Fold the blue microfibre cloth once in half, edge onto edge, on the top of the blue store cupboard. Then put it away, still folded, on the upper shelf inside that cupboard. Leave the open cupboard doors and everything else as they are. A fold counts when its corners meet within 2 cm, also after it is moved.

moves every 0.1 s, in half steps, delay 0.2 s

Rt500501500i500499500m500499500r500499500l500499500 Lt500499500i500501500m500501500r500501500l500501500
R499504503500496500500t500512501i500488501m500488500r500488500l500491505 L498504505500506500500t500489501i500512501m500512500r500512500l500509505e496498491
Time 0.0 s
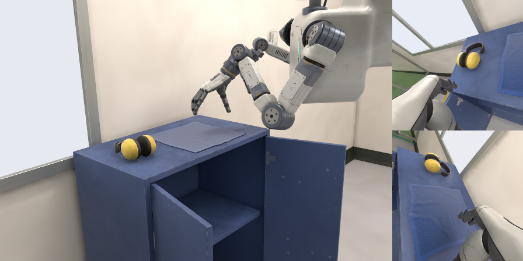C516 R544583683500600501400500498096t515488623i521606624m504606625r487607622l472604602e630561685 L515585602501600500600499503096t515512623i521394624m504394625r487393622l472396602e565581558

R497512508499492498500t500511501i500487501l500492504 L496508510501516502500i500513501l500508504e488496477
R496518512498488496500t500514501i500487501m500488500r500489500 L494512516499524503500t500485501i500513501m500512500r500512500e488496470
R494524516498484496500t500513500i500488500m500488500r500488500l501490504 L491516521499532503500t500487500i500512500m500512500r500512500l501510504
R494526518498482494500t500513500i500489500m500488500r500488500l500487502 L491518525501536502500t500487500i500511500m500512500r500512500l500513502e490496470
R494526518498482494500t500512500i500490500m500488500r500488500l500487501 L490518524502538504500t500488500i500510500m500512500r500512500l500513501e478488457
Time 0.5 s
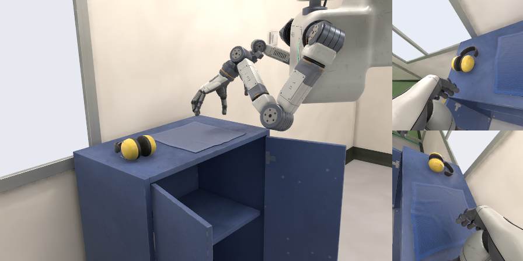C516 R544586685502600500400502491075t515502624i521591626m504593625r488594622l472594608e630560686 L514587604500600499599500489075t515498624i521409626m504407625r488407622l472406608e563580555

R494526518498480496500t500511500i500489500m500488500r500488500l500490500 L488518522502538504500t500488500i500511500m500512500r500512500l500510500e470480450
R492526518498480496500t500503500i500498500m500499500r500494500l500498499 L488518524502538504500t500497500i500502500m500501500r500506500l500502499e468472450
R494526518498482494500t501514498i500492499m500497499r500494500l500497500 L490520524501536502500t501486498i500508499m500503499r500506500l500503500e476476462
R494526516498482494500t500502500i500497500m500496500 L490520524503536501500t500498500i500503500m500504500e486486476
R496528512498484496500t500502500i500497500m500495500 L488520524503536503500t500498500i500503500m500502500
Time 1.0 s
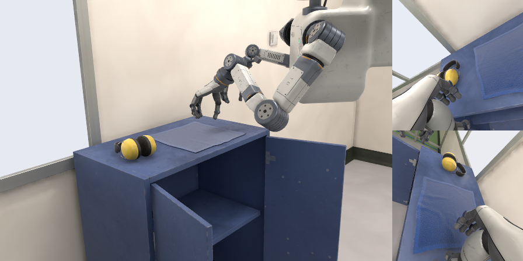C516 R542594690507600499404507471044t515519624i521576626m504579625r488576622l473578609e625558691 L510592612497600501588503452044t515481624i521424626m504421625r488424622l473422609e555574542

R498528510499486498500t499500500i500499500m500500501 L488520524503536503500t500488498i500508499m500506500
R500528504499490498500t500499500i500500499m500499500l500499500 L488524524503536501500t500501500i500500499m500502500l500501500
R501530497497496499500i500501500 L484528524501538502500i500498500
R505532487495502504500i500501500 L482532525502538504500
R512532478494510507500 L483536527503536503500
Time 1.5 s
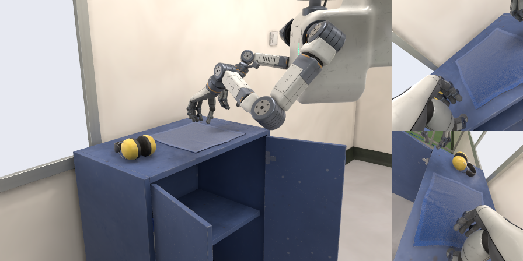C516 R541602692510599498408509461037t515521624i521573625m504574625r488574622l472576609e623558692 L507599618496600504566506425033t515476624i521428625m504427625r488426622l473424609e553572540

R517534467493516509500 L481540527503536501500
R518536460492522512500 L477544527503536501500
R519536457494524511500 L476544525501536502500
R521536457494524511500 L478544526500536500500
R518530464494520511500 L481538523503530501500
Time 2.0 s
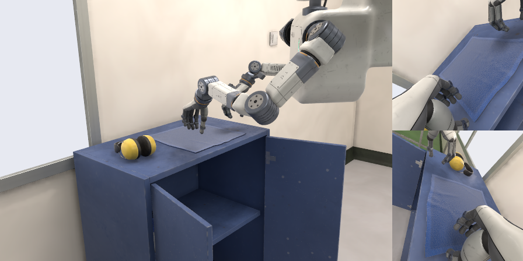C516 R545610684501600491404499473038t515521624i521574625m504574625r488574622l472576609e630563682 L502609625497600507540508409037t515479624i521426625m504427625r488426622l472424609e549569543

R512522476497514508500 L486528514503522501500
R506512484498508505500 L492516508501512502500
hold
hold
L500500500500500500500
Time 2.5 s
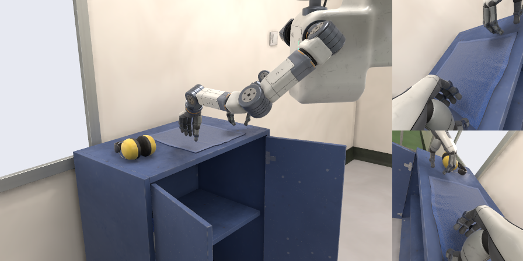C516 R548616676492599488401491487038t515521624i521574625m504574625r488574622l472576609e638567668 L499616630498600509521509403037t515479624i521426625m504427625r488426622l472424609e546566552

hold
hold
R501510502500502500500 L502510499
R500526506502504499500 L504524500500502500500
R500536506502504499500 L505536502
R500536506500504500500 L505538502500502500500
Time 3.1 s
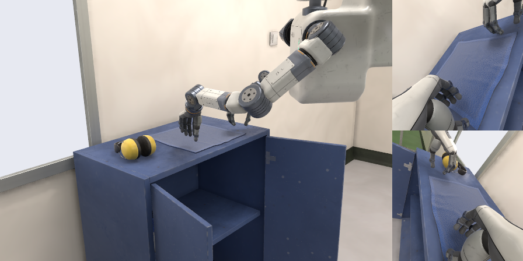C516 R548618677493599488401491488038t515521624i521574625m504574625r488574622l472576609e638567667 L499618629498600509521509403037t515479624i521426625m504427625r488426622l472424609e546567552

R500534506500506500500 L505536502500502500500
R500534506 L505534502
R500524506 L503524503500502500500
R499510503501502502500
hold
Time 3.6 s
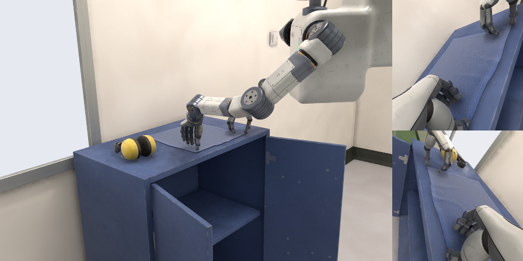C516 R548627679492599489401491491038t515521624i521574625m504574625r488574622l472576609e637569665 L500626630498600509519509402037t515479624i521426625m504427625r488426622l472424609e548568555

R502504499
Rt499500500
Rt499500501 L500504500
R500506500 L500510500e496496500
R500508500 L500510500
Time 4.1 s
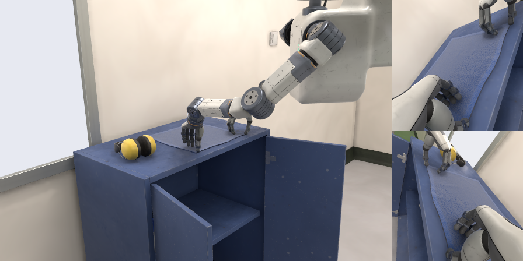C516 R548628679492599489401491492038t516521624i521574625m504574625r488574622l472576609e637570665 L500628630499600509518509402037t515479624i521426625m504427625r488426622l472424609e548568556

Rt498499500 Lt500501500
hold
Lt500501501
Rt499500500m500499500r500498500 Li500501500m500501500r500501500
R498508501t499504500i500496500m500495500r500495500l500496500 L498508501t500497500i500505500m500505500r500505500l500504500
R496508500t500504500r500495500 L498508505t500496500r500505500
R492508501i500496500m500495500r500495500l500496500 L499508507t500495500i500505500m500505500r500505500l500504500e493492505
R489508500t500504500i500496500m500495500r500495500l500495500 L497508508i500505500m500505500r500505500l500505500e491490504
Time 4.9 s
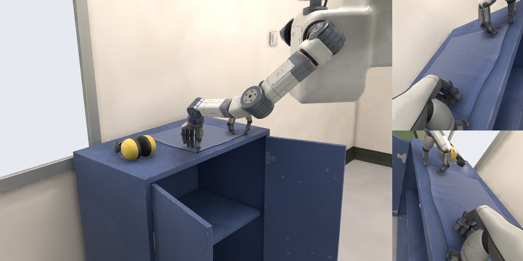C516 R548627679492599490401491492035t515521624i521572625m504571625r488571622l472574609e636570665 L500629630498600509518509402034t515478624i521429625m504430625r488429622l472426609e547568557

R491508499t500504500i500496500m500495500r500495500l500495500 L497508508t500496500i500505500m500505500r500505500l500505500e493492505
R491508499t499499500i500496500m500495500r500494500l500495500 L499506509t500496500i500505500m500505500r500505500l500505500e496494506
R489508500i500496500m500495500r500494500l500495500 L499506509t500496500i500505500m500505500r500505500l500505500e497494508
R490508498i500496500m500495500r500494500l500494500 L499506507t501496500i500505500m500505500r500505500l500506500e495496509
R491508499i500496500m500495500r500494500l500494500 L499506507t501496500i500505500m500505500r500505500l500506500e495494509
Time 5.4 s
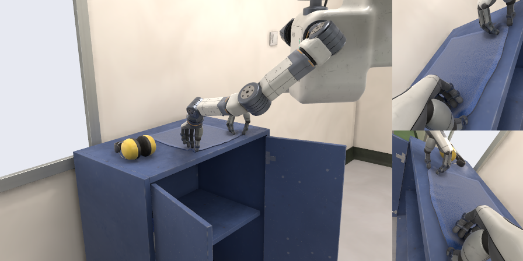C516 R546628679492599490401491492027t515523624i521566625m504564625r488564622l472567609e635571665 L500629632498600508518509402022t514473624i521436625m504437625r488436622l472433609e545565558

R491508499t500502500i500496500m500495500r500494500l500494500 L498506510t501496500i500505500m500505500r500505500l500506500e495494509
R493508499i500495500m500495500r500494500l500494500 Lt501496500i500505500m500505500r500505500l500506500e496494506
R495506498i500495500m500495500r500494500l500494500 Lt500496500i500505500m500505500r500505500l500506500
R497506499i500495500m500495500r500494500l501494500 L500504500t500496500i500506500m500505500r500506500l501506500
Ri500495500m500495500r500494499l501494500 Lt500496501i500506500m500505500r500506500l501506500e495494498
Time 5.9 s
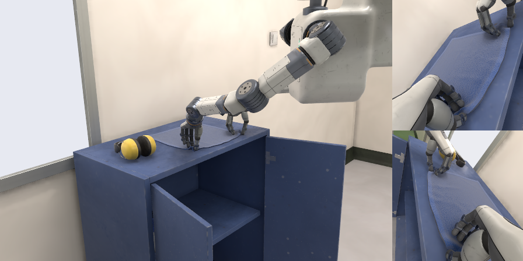C516 R544627679492599490401491492024t515520624i521560625m504556625r487554622l472558609e633572666 L499629635498600509518509402009t515468624i521444626m504444625r488444622l472442609e544563559

Ri500495500m500495500l500494500 Lt500495500i500506499m500506500r500506500l500506500
Ri500495500m500495500 L499504498t501494500i500505498m500506499
Ri500495499r500499500 Lt501495499i500503499m500503499
R502506499499500498500i500494499 Lt502486496i499508497m500504497
Rt500511499i500497499 Lt503477492i498512495m501507496
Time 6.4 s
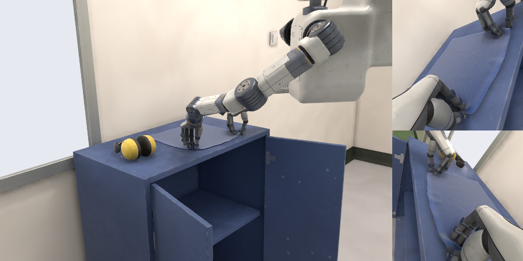C516 R543627679491599490401491492015t515521624i521553626m504549625r487547621l472549610e633572666 L500629635498600509518509402001t514465625i521450626m504450627r487452622l472451610e543562559

Rt501520496i499494497m500496498 Lt503472488i498516493m501509495
Rt502528492i499489495m501493496
Rt502524492i499488495m501492496
R503504501
R503502501t501524492
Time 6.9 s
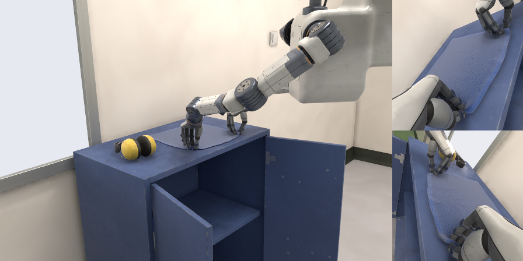C516 R543627679492599490401491492003t516530624i523547624m505547625r487547622l472548610e633572666 L500629635498600509518509402000t514463625i520450626m504450626r488453622l472452610e543562559

R502500499
R502500499t501525491
R502500499t501525491
hold
hold
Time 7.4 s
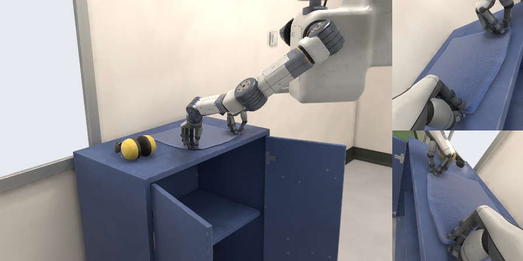C516 R543627678492599489401491492002t517530624i525546624m505548626r487547622l472548610e633572666 L500629635498600509518509402000t514463625i520450626m504450626r488453622l472452610e543562559

R500500500
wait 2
R500474500500496500500 L503476492497500499500e484484476
R500444500499490498500 L510446487494500496500e472468458
R501424497498488496500 L514424486494498496500e470460454
R500418496498486496500 L516416487492498497500
R498416496497486497500 L515412485491500495500
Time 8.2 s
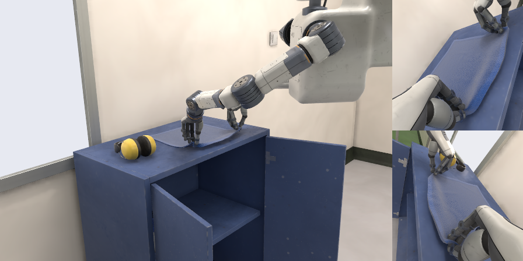C516 R543619678493599489401492488002t517530624i525546624m505548626r487547622l472548610e634570668 L501621633500600506518506402000t514463625i520450626m504450626r488453622l472452610e540559554

R499416498497486497500 L514414486493500494500
R501416497498486496500 L514414486494500496500
R500416496498488496500 L514414488494500496500
R499418498497488497500 L514414488494500496500
R499422498497490499500 L512420488494498496500e485452489
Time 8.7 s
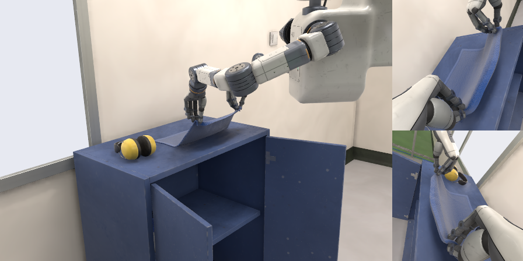C516 R544594677498599487403495475002t517530624i525546624m505548626r487547622l472548610e632562682 L505595629503600500519499402000t514463625i520450626m504450626r488453622l472452610e534545544

R499428498497492499500 L509426490496498495500
R499434498497494499500 L508434492497498497500
R500438500497494499500 L508438492498496496500
R500438500 L506438493
R500440500497498499500 L506440493501496497500
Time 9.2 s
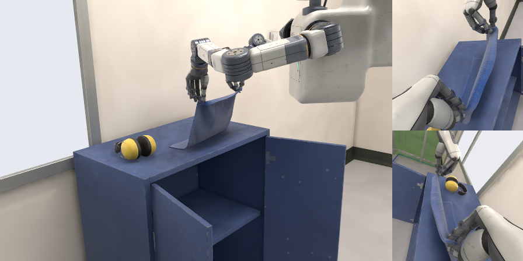C516 R544576676500599485405495468002t517530624i525546624m505548626r487547622l472548610e627558690 L507577627506600497521496402000t514463625i520450626m504450626r488453622l472452610e531537542

R500438500 L507438495501494497500
R500438500497498499500 L505438496501494497500
R500438500 L505440496501494497500
R500446500498498501500 L504446494
R500456500498500501500 L505456496500496500500
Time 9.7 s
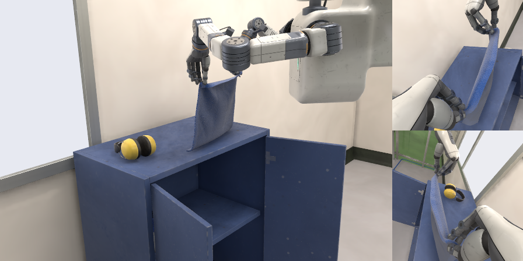C516 R544557676500599483406495466002t517530624i525546624m505548626r487547622l472548610e619552698 L509559625508600498526496404000t514463625i520450626m504450626r488453622l472452610e530527541

R500476500 L501474497
R498492501 Le500488496
L500500500
R500500500
hold
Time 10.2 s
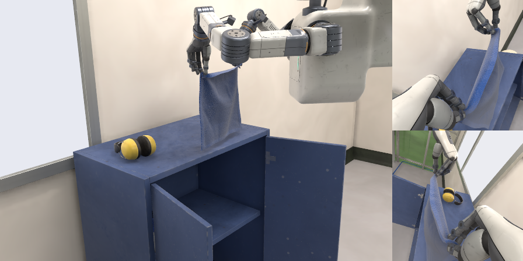C516 R544552676500598482406494467002t517530624i525546624m505548626r487547622l472548610e615550701 L510553624508600499528496404000t514463625i520450626m504450626r488453622l472452610e530523540

hold
hold
hold
hold
hold
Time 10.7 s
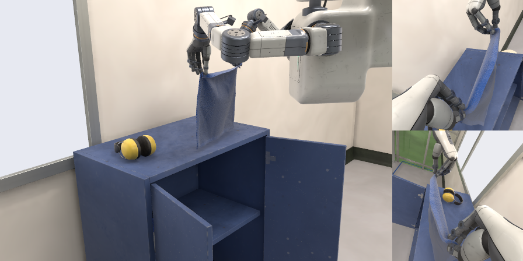C516 R544551676500598482406494467002t517530624i525546624m505548626r487547622l472548610e616550701 L510553624508600499528496404000t514463625i520450626m504450626r488453622l472452610e530523540

hold
hold
hold
hold
hold
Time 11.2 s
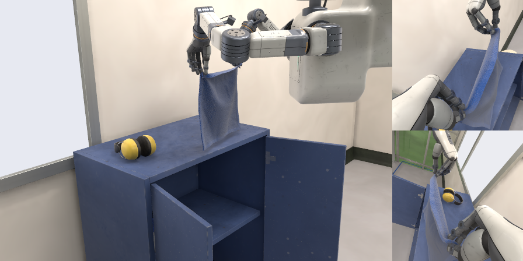C516 R544552676500598482406494467002t517530624i525546624m505548626r487547622l472548610e616550701 L510553624508600499528496404000t514463625i520450626m504450626r488453622l472452610e530523540

hold
hold
hold
hold
hold
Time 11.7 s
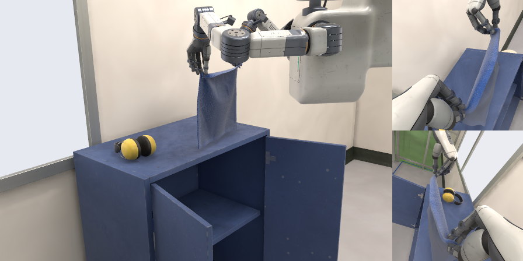C516 R544552676500598482406494467002t517530624i525546624m505548626r487547622l472548610e616550701 L510553624508600499528496404000t514463625i520450626m504450626r488453622l472452610e530523540

hold
hold
hold
hold
hold
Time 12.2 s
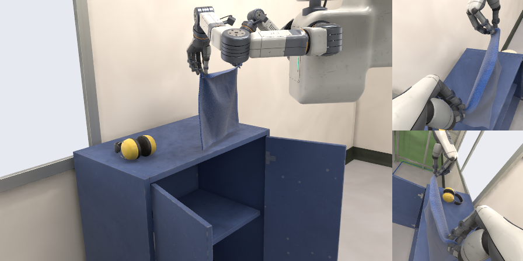C516 R544552676500598482406494467002t517530624i525546624m505548626r487547622l472548610e616550701 L510553624508600499528496404000t514463625i520450626m504450626r488453622l472452610e530523540

hold
hold
hold
hold
hold
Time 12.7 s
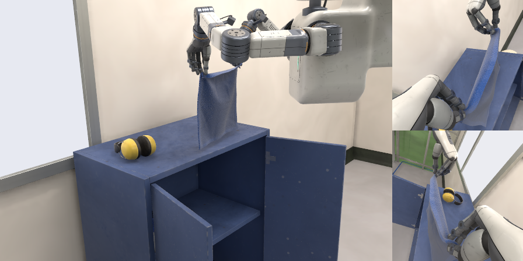C516 R544552676500598482406494467002t517530624i525546624m505548626r487547622l472548610e616550701 L510553624508600499528496404000t514463625i520450626m504450626r488453622l472452610e530523540

hold
hold
hold
R483512511 L483512511503498501500
R466524523501500502500 L466524523503498503500
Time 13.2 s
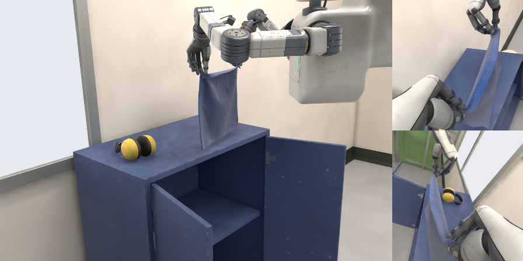C516 R544552676500598482406494467002t517530624i525546624m505548626r487547622l472548610e616550701 L510553624508600499528496404000t514463625i520450626m504450626r488453622l472452610e530523540

R458530528502502504500 L458528528504498505500
R456528529504504505500 L456526529505496507500
R456526529504504505500 L457526527505494507500
R456526529504502505500 L457526527505494507500
R456526529504502505500 L456526529506494508500
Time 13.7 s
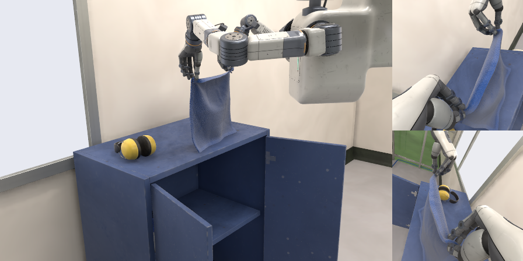C516 R534558682498599484406492468002t517530624i525546624m505548626r487547622l472548610e614549702 L500559631505600502531501405000t514463625i520450626m504450626r488453622l472452610e529526546

R458528528504504505500e492486508 L456528529506494510500
R461534527502504506500 L461534527508494510500
R464540524502504506500 L464538524508494510500
R464550524505504507500 L464550524506494510500e504518520
R464556524505504507500 L464556524506494510500e504512520
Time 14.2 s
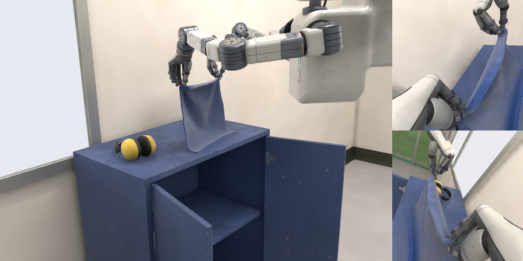C516 R523566690493599486405489470002t517530624i525546624m505548626r487547622l472548610e611546704 L489567638497600508536508407000t514463625i520450626m504449626r488453622l472452610e529530553

R466562523505506507500 L464562524509494511500e504512520
R467564520505506507500 L466564523509494511500e507520523
R469566519505504507500 L467566520507494512500e512530528
R472566520507504506500 L471566519506494510500
R478568516506504504500 L476566516506494508500
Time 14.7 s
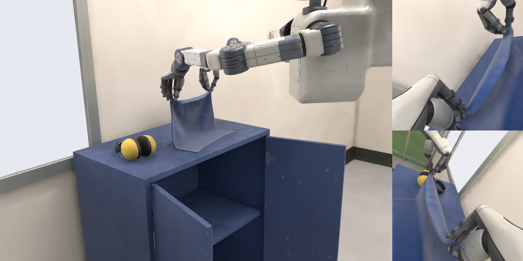C516 R513582696488599491405485474002t517530624i526546624m505548626r487547622l472548610e608547704 L479583645487598514539518410000t513463625i520450626m504449626r488453622l472452610e531535560

R486568508503502503500t501525491 L483568511505496507500
R503564497 L500564500500500500500
R520558485501500497500 L515554489498502494500
R532556478500500496500i494489495e520510492 L525548481494504492500
R536548476500498494500e522508491 L530546479493504488500
